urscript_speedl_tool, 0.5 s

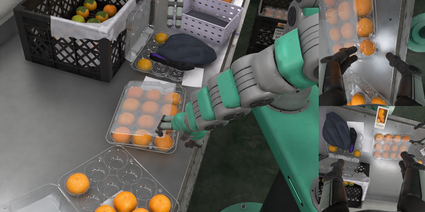R 72 532 956, 0 100 0, -7 0 -100, 126, tips 0 -75 146, 12 74 147, -12 74 147. L 87 788 687, -24 89 40, 88 37 -29, 66, tips 0 42 145, 12 -41 146, -12 -42 147. Camera 866, 4 70 72, 100 -5 0

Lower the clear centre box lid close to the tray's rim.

speedl(in_tool([0.000, 0.000, 0.000, 0.00, 0.00, 0.00]), a=5) # right
rq_move(0) # right
set_thumb([0.000, 0.000, 0.000]) # right
set_index([0.000, 0.000, 0.000]) # right
set_middle([0.000, 0.000, 0.000]) # right
speedl(in_tool([0.000, 0.005, 0.006, -0.04, -0.02, 0.00]), a=5) # left
rq_move(122) # left
set_thumb([0.000, 0.000, 0.000]) # left
set_index([0.000, 0.000, 0.000]) # left
set_middle([0.000, 0.003, 0.000]) # left
